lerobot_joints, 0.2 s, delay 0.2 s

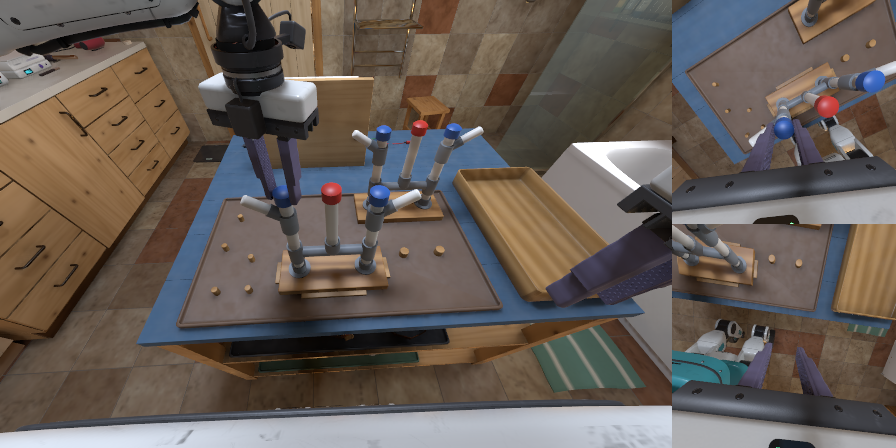R joints 122 78 -82 139 -54 109 -113, 241 -287 304, 0 0 -100, 2 -100 0, 45. L joints 111 25 -92 95 -70 96 -128, 435 78 288, 0 0 -100, -32 -95 0, 34. Torso joints 350. Base. Head -2 50. Camera 147 -2 545, 64 -2 -77, -3 -100 0
{"right_j1.pos": 121.6, "right_j2.pos": 77.7, "right_j3.pos": -81.7, "right_j4.pos": 138.8, "right_j5.pos": -54.5, "right_j6.pos": 109.4, "right_j7.pos": -113.4, "right_grip.pos": 35, "left_j1.pos": 111.5, "left_j2.pos": 24.9, "left_j3.pos": -91.5, "left_j4.pos": 95.1, "left_j5.pos": -69.9, "left_j6.pos": 95.6, "left_j7.pos": -128.0, "left_grip.pos": 27, "t1.pos": 350.3, "forward.pos": 0.0, "left.pos": 0.0, "turn_left.pos": 0.0, "pan.pos": -1.9, "tilt.pos": 49.9}

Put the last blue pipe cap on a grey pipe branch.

{"right_j1.pos": 121.6, "right_j2.pos": 77.7, "right_j3.pos": -81.7, "right_j4.pos": 138.8, "right_j5.pos": -54.5, "right_j6.pos": 109.4, "right_j7.pos": -113.3, "right_grip.pos": 35, "left_j1.pos": 110.9, "left_j2.pos": 24.6, "left_j3.pos": -91.7, "left_j4.pos": 95.3, "left_j5.pos": -70.4, "left_j6.pos": 95.1, "left_j7.pos": -127.6, "left_grip.pos": 19, "t1.pos": 350.3, "forward.pos": 0.0, "left.pos": 0.0, "turn_left.pos": 0.0, "pan.pos": -1.8, "tilt.pos": 49.9}
